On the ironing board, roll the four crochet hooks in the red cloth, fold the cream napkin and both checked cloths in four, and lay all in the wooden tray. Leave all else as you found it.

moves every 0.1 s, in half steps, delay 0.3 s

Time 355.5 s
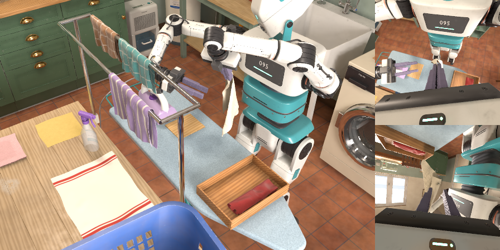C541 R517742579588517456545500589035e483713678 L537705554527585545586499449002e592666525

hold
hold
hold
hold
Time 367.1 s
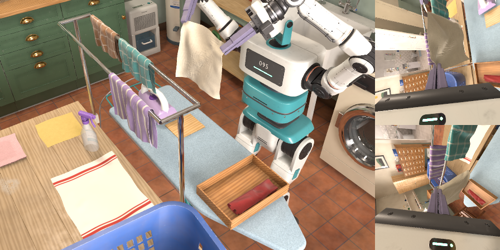C541 R495653565471552419549580534002e504667676 L526656523420557481548580535002e639659513

R466440474484504525500 L464440473482500523500
R458456471484504521500 L458454469484500521500
R450468466487504517500 L450468466489500517500
R441476460491504515500 L443478460491500515500
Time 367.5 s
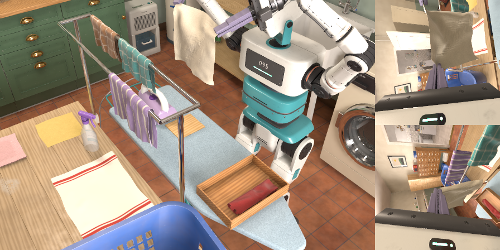C541 R489635561461536415533591524002e507663672 L519639518411538475533591524002e635658514

R437482455491504513500 L437482455491500513500
R435490453491502511500 L435488453493500512500
R435498455493502510500 L435498455493500510500
R437516455e488508467 L435516455
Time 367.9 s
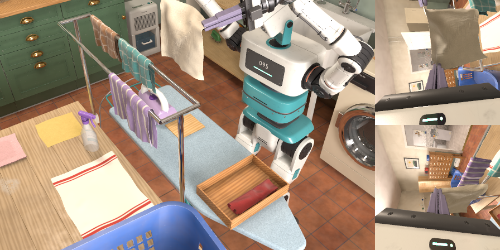C541 R478627553455523414520597515002e505663667 L508631510407524472520597515002e629659513

R443532460 L443532458
R464542473 L464544473
R485550491 L487550491
R502558502 L502558502e527510482
